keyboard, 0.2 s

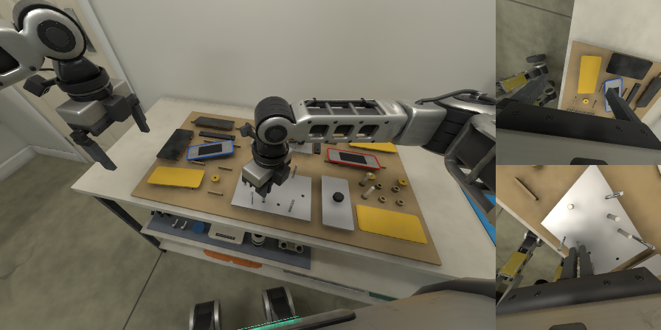R 42 395 250, 0 100 0, 68 0 73, 7. L -264 283 298, 0 100 0, 23 0 97, 110. Base. Head -10 50. Camera 475, 0 77 64, 100 0 0

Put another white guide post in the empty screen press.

R> f8 x7
